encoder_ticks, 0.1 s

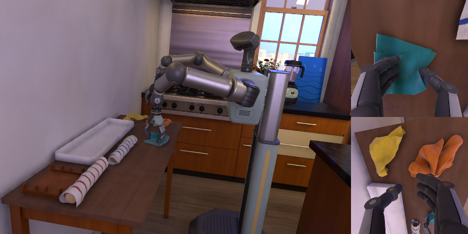R joints 117 35 -115 93 -72 10 -34, 630 -221 152, 23 1 -97, -97 -1 -23, 31, tips 0 -25 145, 23 23 146, 0 23 147, -23 23 146. L joints 105 19 -117 96 -66 11 -20, 534 82 20, 1 0 -100, 99 -12 1, 44, tips 0 32 145, 23 -29 146, 0 -30 146, -23 -30 146. Torso joints 684. Base. Camera 258 1464 545, 11 -96 -27, -99 -14 8
3380,2448,742,3101,1226,2167,1664,31,0,-25,145,23,23,146,0,23,147,-23,23,146,3241,2259,721,3140,1292,2176,1820,44,0,32,145,23,-29,146,0,-30,146,-23,-30,146,684,0,0,2048

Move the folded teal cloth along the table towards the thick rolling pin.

3380,2447,742,3100,1225,2167,1664,31,0,-25,145,23,23,146,0,23,146,-23,24,146,3246,2309,718,3199,1290,2155,1834,45,0,32,145,23,-31,147,0,-31,147,-23,-31,147,684,0,0,2048
